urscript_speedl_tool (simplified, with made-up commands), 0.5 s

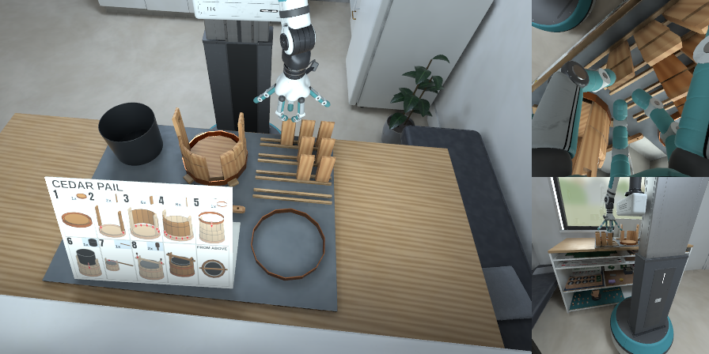R 85 705 715, 0 100 0, -10 0 -100, 28, tips 0 -22 146, 113 -37 129, 13 18 147, -13 17 146, -108 -35 134. Base. Camera 1704, 1 83 56, 100 -2 0

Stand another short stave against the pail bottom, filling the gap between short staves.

speedl(in_tool([0.000, -0.001, 0.055, 0.00, 0.00, -0.01]), a=5)
rq_move(230)
set_thumb([0.000, 0.013, 0.000])
set_index([0.000, 0.000, 0.000])
set_middle([-0.009, -0.011, 0.000])
set_ring([0.008, -0.010, 0.001])
set_little([-0.003, -0.002, -0.003])
set_base([0.000, 0.000, 0.000])
